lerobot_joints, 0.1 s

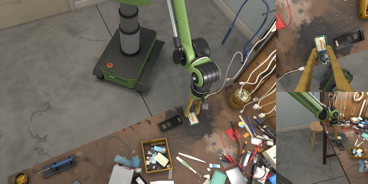R joints -43 56 136 -2 81 7, 684 597 28, 12 8 -99, 60 -80 1, 33. Torso joints 274. Camera 1107 495 866, -45 -17 -88, -36 93 1
{"j1.pos": -43.5, "j2.pos": 56.2, "j3.pos": 135.7, "j4.pos": -2.0, "j5.pos": 81.0, "j6.pos": 7.0, "grip.pos": 34, "t1.pos": 274.3}

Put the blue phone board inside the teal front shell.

{"j1.pos": -43.4, "j2.pos": 56.4, "j3.pos": 135.5, "j4.pos": -1.8, "j5.pos": 81.1, "j6.pos": 6.9, "grip.pos": 28, "t1.pos": 274.3}
